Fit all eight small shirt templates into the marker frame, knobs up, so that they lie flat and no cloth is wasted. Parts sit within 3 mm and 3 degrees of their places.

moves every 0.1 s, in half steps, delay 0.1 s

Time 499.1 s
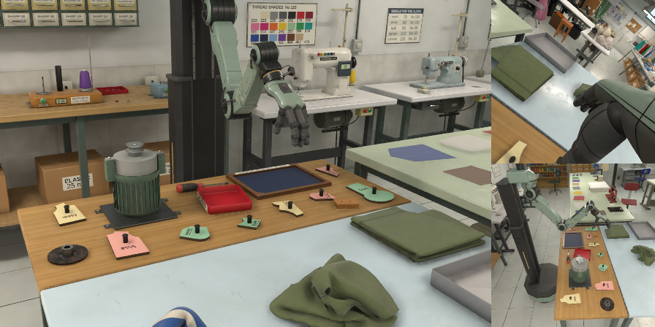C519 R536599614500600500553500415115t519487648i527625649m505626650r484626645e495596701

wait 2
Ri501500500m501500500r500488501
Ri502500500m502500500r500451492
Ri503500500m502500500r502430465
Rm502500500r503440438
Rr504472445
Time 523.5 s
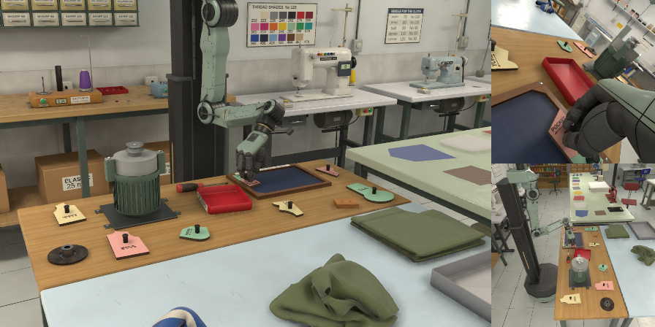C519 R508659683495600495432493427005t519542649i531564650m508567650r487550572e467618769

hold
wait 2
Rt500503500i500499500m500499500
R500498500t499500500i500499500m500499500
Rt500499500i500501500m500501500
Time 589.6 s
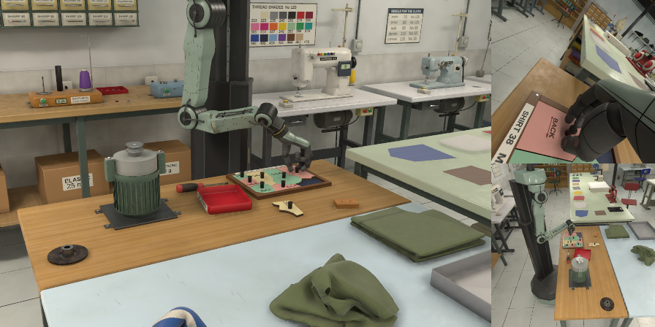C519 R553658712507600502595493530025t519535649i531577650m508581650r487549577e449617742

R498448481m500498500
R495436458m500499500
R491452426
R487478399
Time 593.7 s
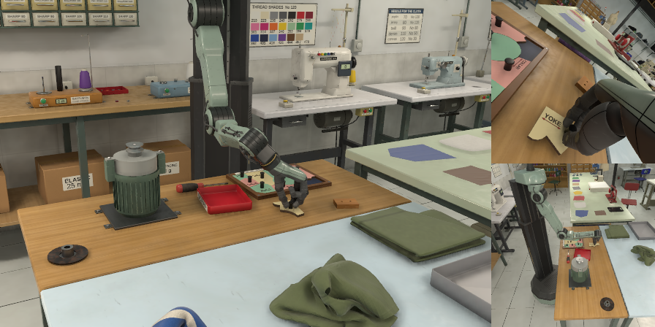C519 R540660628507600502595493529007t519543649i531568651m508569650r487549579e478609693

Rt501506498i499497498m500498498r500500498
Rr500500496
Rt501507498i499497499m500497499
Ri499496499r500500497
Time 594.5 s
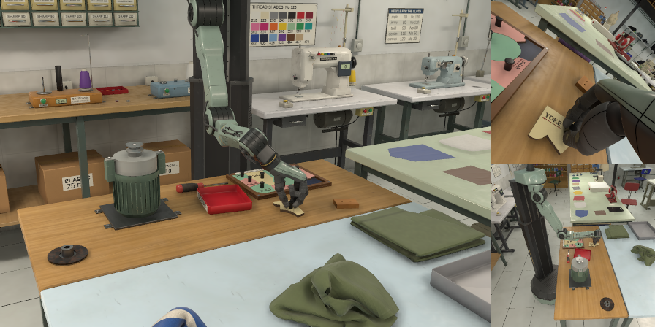C519 R540660628507600502595493529005t520544649i531566650m509569650r487549573e478609693

R500482500
R502460503501502502500
R503438508500506500500
R508438527500518500500
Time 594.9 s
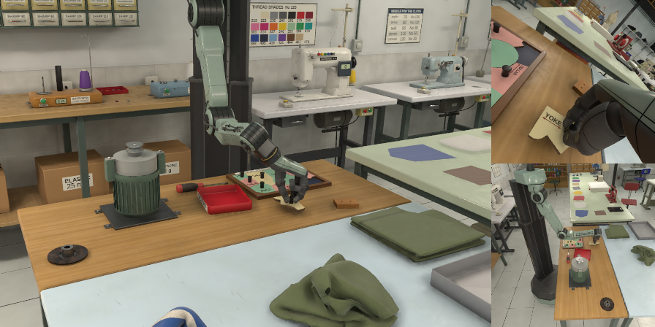C519 R540654628506600502596493528005t520544649i531566650m509569650r487550572e479609693

R518458552500534500500
R524478570501546502500
R527492580500552500500
R530500583500554500500
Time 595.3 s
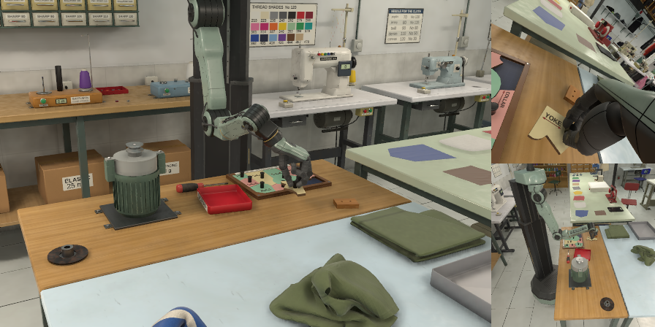C519 R544646640506600500600494500005t520544649i531566650m509569650r487550572e476614706

R528502582500554500500
R529500579500552500500
R527500573500548497500
R524500570500544497500
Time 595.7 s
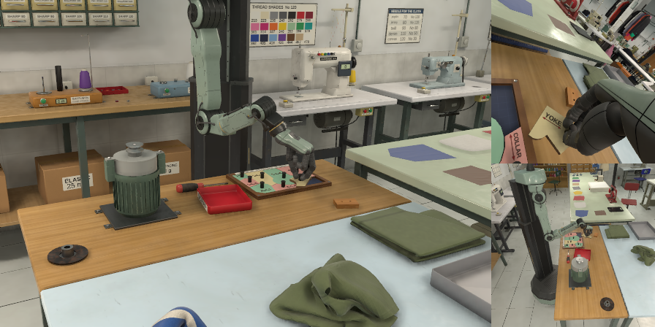C519 R551646657505600497592494461005t520544649i531566650m509569650r487550572e468618727

R523500566502542499500
R522500561500540500500
R520500558500538500500
R521502560502540499500
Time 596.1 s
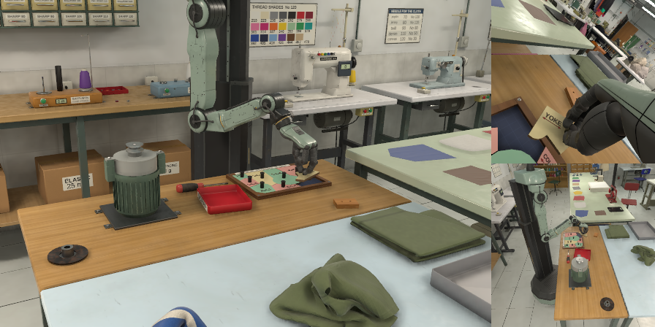C519 R556646671504600495575494434005t520544649i531566650m509569650r487550572e460618735

R523502558502540499500
R521506557500538500500
R518526546500532500500
R514544535502524499500
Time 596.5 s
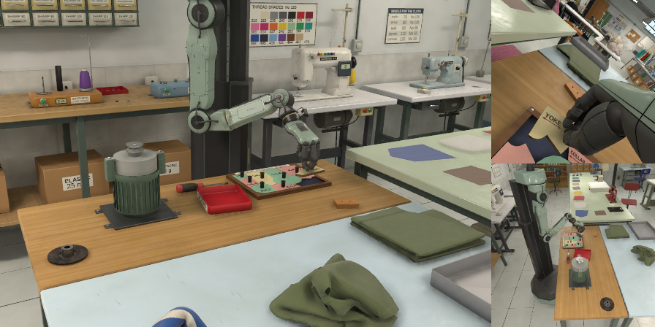C519 R560647684504600494553493415005t520544649i531566650m509569650r487550572e459618734

R506544518
R501530504
R498516501501500502500
hold
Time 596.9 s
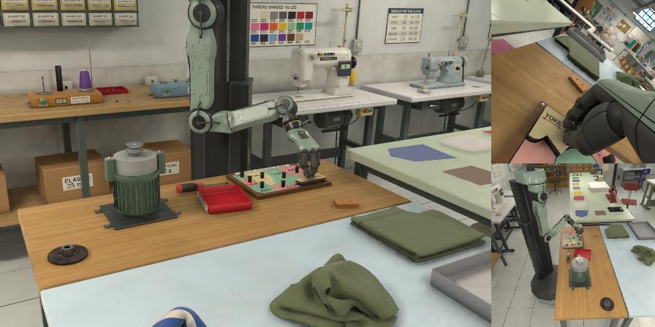C519 R561655687503600494546493411005t520544649i531566650m509569650r487550572e460618734

hold
hold
R500500500500502500500
R499500498499502498500
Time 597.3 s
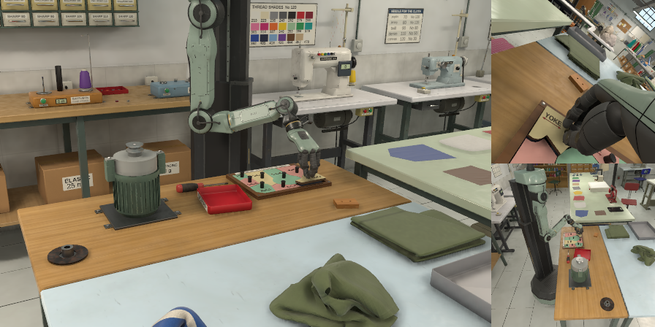C519 R562656687503600494546494411005t520544649i531566650m509569650r487550572e460618733

R499502498
R498504501
R500504500
R500504500
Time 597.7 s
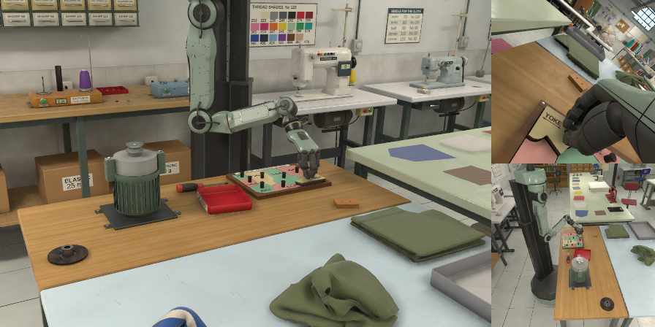C519 R561656687503600494545493411005t520544649i531566650m509569650r487550572e459618734

R500506500
R500508500
R500508500
R500506500
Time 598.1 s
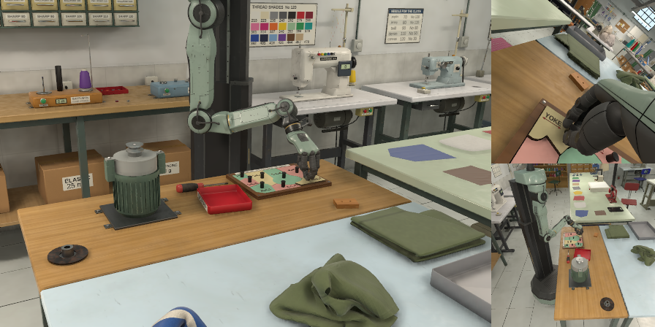C519 R561658687503600494545493411005t520544649i531566650m509569650r487550572e459618734

R500506500
hold
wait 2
Rt500503499i500498499m500498499
R500498500t501500500i500499500m500499500
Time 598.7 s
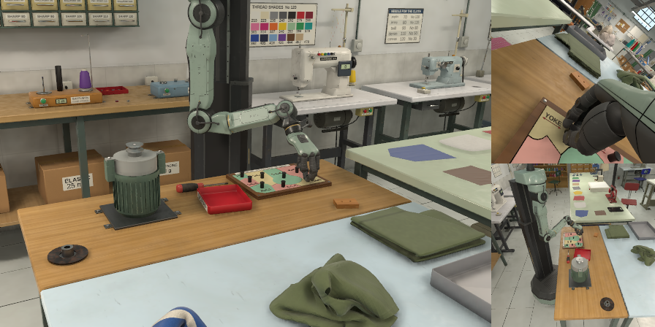C519 R561659687503600494545493411005t520544649i531566650m509569650r487550572e459618734

Rt500499500i500501500m500501500
hold
Rt500499500i500502500m500502500
Rt500499500m500502500
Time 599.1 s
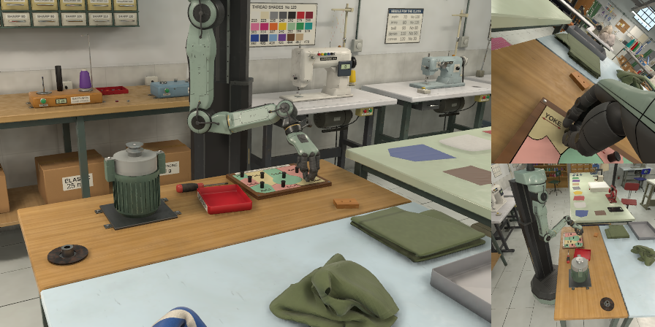C519 R561659687503600494545493411007t520542649i531567650m509570650r487550572e459618734

Rt500495500i500506500m500506500
Rt500492500i499510500m500508500r500499504
Rr500499506
Rm500503500r500499506
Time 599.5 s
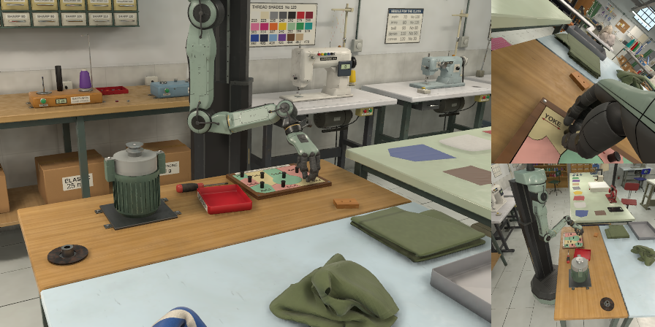C519 R561659687503600494545493411018t520538649i531573650m509576650r487549572e459618734

R500486500r500500504
R497466500
R485442497500492500500
R468426492500480500500r500500501
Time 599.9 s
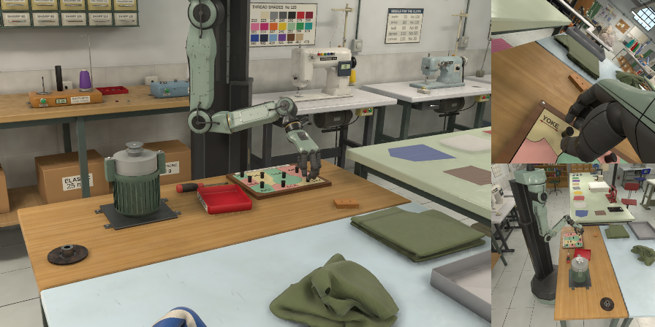C519 R561655687504600494545493411026t520534649i530578650m509579650r487549579e459618734

R452436487501468502500
R439458484501462502500
R435470482500460500500
R441474483500462500500
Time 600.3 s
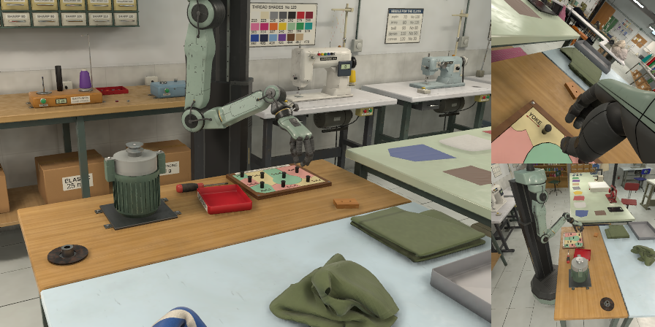C519 R552642685504600495563494423026t520534649i530578650m509579650r487549580e452618737

R448478485500464500500
R449480487500466500500
R449480487498466501500
R451480485498468501500
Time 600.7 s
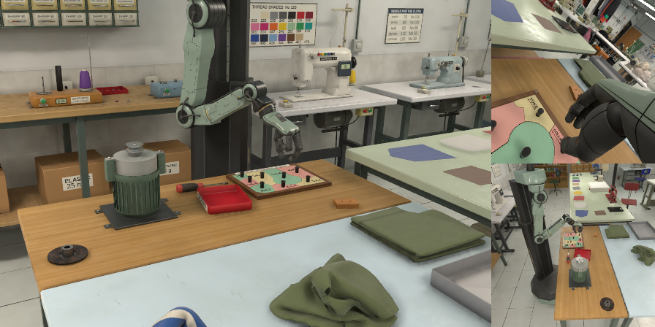C519 R539637681506600497582493444026t520534649i530578650m509579650r487549580e447616746

R451480485501468502500
R451480485501468502500
R449480487501466502500
R445478485501464502500
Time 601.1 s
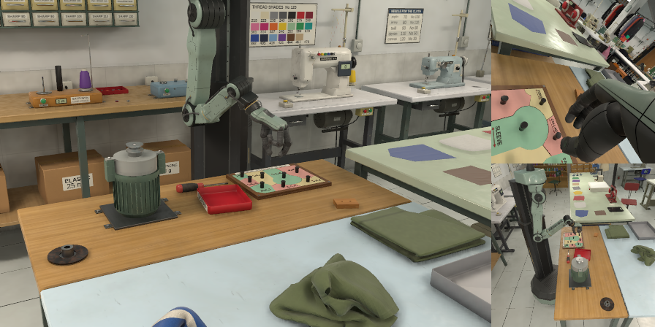C519 R528632678507600498594493466026t520534649i530578650m509579650r487549580e453617749

R448478485501464502500
R457484488500472503500
R471490489500480503500
R486496495
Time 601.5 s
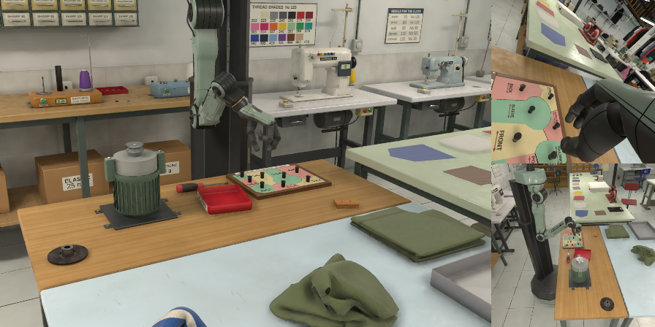C519 R517627676508600499599492490026t520534649i530578650m509579650r487549580e460618744

hold
hold
hold
hold
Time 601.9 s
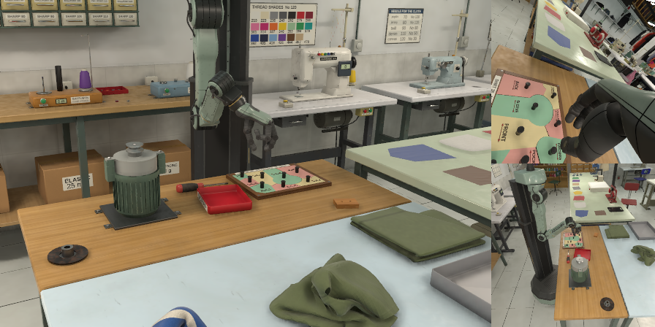C519 R516627675507600499600493494026t520534649i530578650m509579650r487549580e461618741

hold
hold
hold
hold
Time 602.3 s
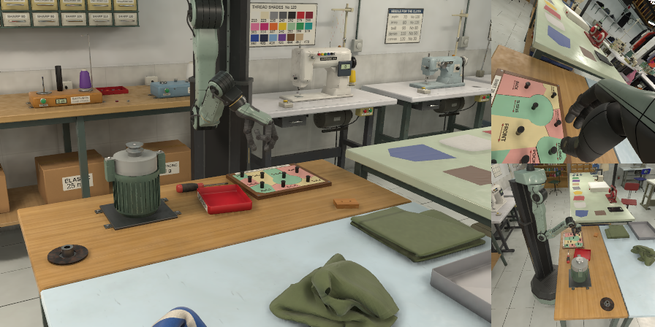C519 R516627675507600500600493494026t520534649i530578650m509579650r487549580e461618741

hold
hold
hold
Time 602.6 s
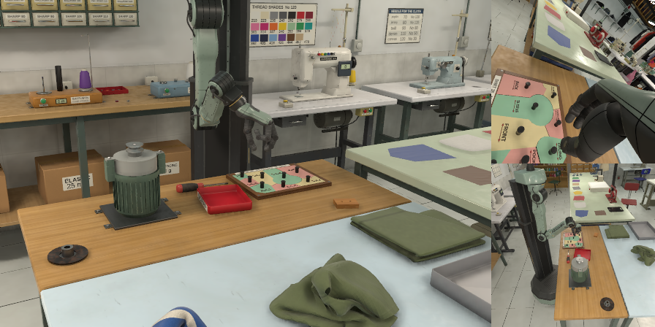C519 R516627675507600500600493494026t520534649i530578650m509579650r487549580e461618741

hold
hold
hold
hold
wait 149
done
